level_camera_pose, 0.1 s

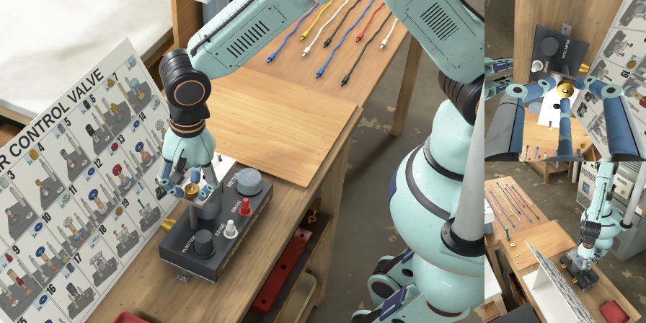R -86 905 838, 0 100 0, -77 0 64, 33, tips 0 -25 147, 21 12 147, -21 12 147. Base. Camera 1067, 1 71 71, 100 -1 0
R479726460500600500423500564033t500500500i500500500m500500500 B500500500

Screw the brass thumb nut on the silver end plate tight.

R479726460500600500402500521032
